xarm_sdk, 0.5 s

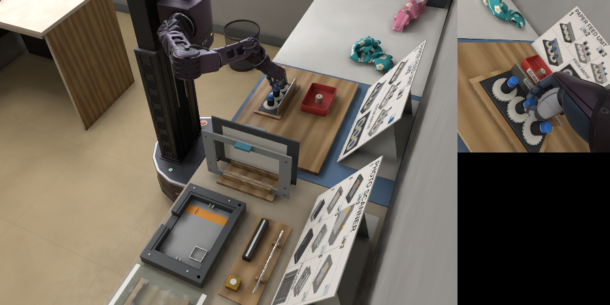R 466 -121 81, 1 0 -100, 96 28 1, 9, tips 13 28 104, 20 49 105, 6 51 105, -9 36 47, -19 35 43. Base. Camera 901 -1339 1130, -32 59 -74, 91 42 -6
arm.set_servo_cartesian([466.4, -121.1, 81.4, 179.7, -0.1, 106.2])
arm.set_gripper_position(95)
arm.move_thumb(13.1, 28.0, 103.8)
arm.move_index(20.0, 48.6, 104.8)
arm.move_middle(6.4, 50.6, 105.0)
arm.move_ring(-8.6, 35.9, 47.0)
arm.move_little(-18.6, 34.7, 42.9)
base.move(0.0, 0.0, 0.0)

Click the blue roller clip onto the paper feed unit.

arm.set_servo_cartesian([465.8, -121.6, 66.4, 180.0, -0.1, 106.1])
arm.set_gripper_position(0)
arm.move_thumb(14.8, 51.5, 93.5)
arm.move_index(17.8, 38.2, 100.8)
arm.move_middle(4.6, 35.9, 98.1)
arm.move_ring(-9.0, 35.4, 47.2)
arm.move_little(-18.5, 34.7, 42.3)
base.move(0.0, -0.2, 0.0)
